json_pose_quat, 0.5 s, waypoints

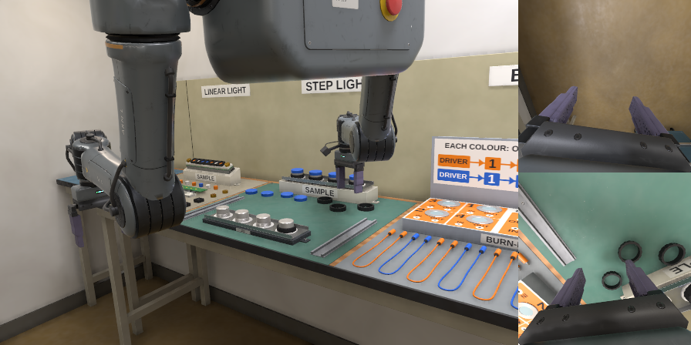R 413 -588 95, 0 1 -100, 99 -16 -1, 73. L 500 200 132, 0 0 -100, 0 100 0, 94. Base. Camera -436 466 450, 77 -61 -21, -63 -77 -6
{"right": {"position": [0.413, -0.588, 0.095], "rotation": [0.004, -0.763, -0.647, -0.001], "gripper": 0.073}, "left": {"position": [0.500, 0.200, 0.132], "rotation": [0.000, 0.000, 1.000, 0.000], "gripper": 0.094}, "base": [0.000, 0.000, 0.000]}

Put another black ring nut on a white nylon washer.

{"right": {"position": [0.411, -0.665, 0.083], "rotation": [0.000, -0.541, -0.841, -0.004]}}
